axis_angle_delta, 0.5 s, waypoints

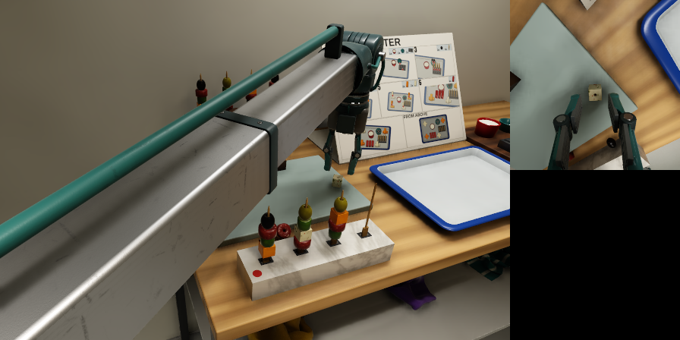R 604 -772 66, 0 0 -100, -65 -76 0, 36. Base. Camera 70 -347 442, 79 -34 -52, -38 -92 3

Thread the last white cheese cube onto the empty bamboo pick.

position: 0.0 0.0 -3.3; gripper: 1.5
base: 0.0 0.0 0.0
